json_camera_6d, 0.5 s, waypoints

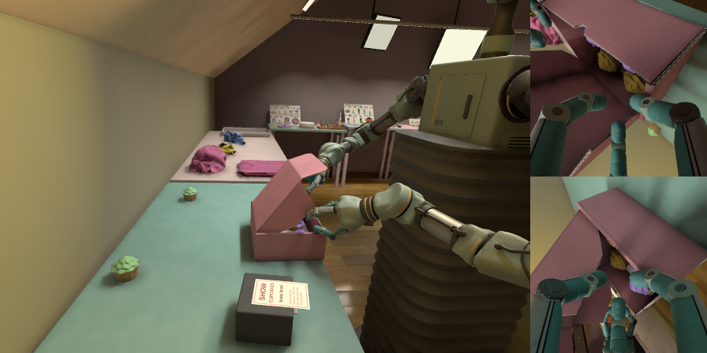R 122 59 1007, -60 63 -49, 77 62 -15, 32, tips 0 -24 147, 21 12 146, -21 12 147. L 144 124 797, -72 26 65, 27 96 -9, 31, tips 0 24 147, 20 -12 147, -20 -12 146. Base. Camera 480, 4 -95 -30
{"right": {"position": [0.122, 0.059, 1.007], "rotation": [-0.207, 0.467, 0.859, 0.771, 0.619, -0.151], "gripper": 0.032, "thumb": [0.000, -0.024, 0.147], "index": [0.021, 0.012, 0.146], "middle": [-0.021, 0.012, 0.147]}, "left": {"position": [0.144, 0.124, 0.797], "rotation": [0.643, -0.106, 0.758, 0.268, 0.959, -0.093], "gripper": 0.031, "thumb": [0.000, 0.024, 0.147], "index": [0.020, -0.012, 0.147], "middle": [-0.020, -0.012, 0.146]}, "base": [0.000, 0.000, 0.000]}

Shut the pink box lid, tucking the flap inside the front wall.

{"right": {"position": [0.160, 0.014, 1.053], "rotation": [-0.210, 0.466, 0.859, 0.770, 0.621, -0.149], "gripper": 0.032, "thumb": [0.000, -0.023, 0.146], "index": [0.021, 0.013, 0.147], "middle": [-0.022, 0.012, 0.147]}, "left": {"position": [0.193, 0.112, 0.741], "rotation": [0.643, -0.106, 0.759, 0.268, 0.959, -0.093], "gripper": 0.031, "thumb": [0.000, 0.024, 0.146], "index": [0.021, -0.013, 0.147], "middle": [-0.020, -0.012, 0.147]}, "base": [0.000, 0.000, 0.000]}
